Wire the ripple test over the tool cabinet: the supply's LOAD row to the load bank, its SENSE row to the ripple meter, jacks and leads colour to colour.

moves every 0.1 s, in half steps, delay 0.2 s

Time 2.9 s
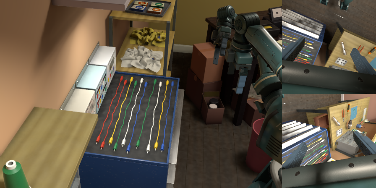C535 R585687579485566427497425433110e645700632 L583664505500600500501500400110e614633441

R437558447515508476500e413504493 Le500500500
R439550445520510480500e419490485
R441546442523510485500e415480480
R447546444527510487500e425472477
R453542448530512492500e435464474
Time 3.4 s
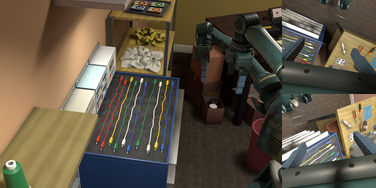C535 R568702565499577436477438425110e621700630 L583664505500600500501500400110e614633441

R457536454532514496500e440458471
R461534462533514499500e446454468
R462530470533514502500e455450467
R467528478534514505500e460450466
R469522485532516506500e469450468
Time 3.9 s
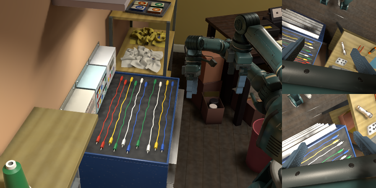C535 R556713552498592461464463414110e606689621 L583664505500600500501500400110e614633441

R469518492530516510500e476446465
R471514499529514511500e482450467
R473508503528514513500e486454468
R475506507526512512500e490458470
R477502511523512512500e495460474
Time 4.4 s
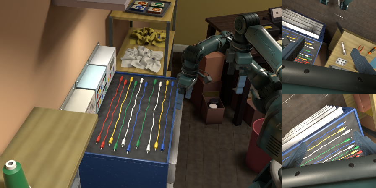C535 R548719550488599491454486412110e599675612 L583664505500600500501500400110e614633441

R481500513521510513500e498464476
R485498511517510510500e500470480
R486496509513508509500e500476483
R488496509511506508500e501480486
R492498507508504506500e501486488
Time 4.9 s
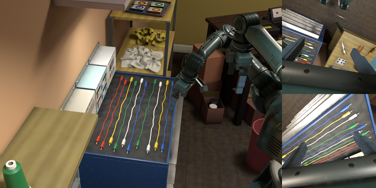C535 R543719552478597512446498416110e598666606 L583664505500600500501500400110e614633441

R495498504505502504500
hold
hold
hold
B500499500
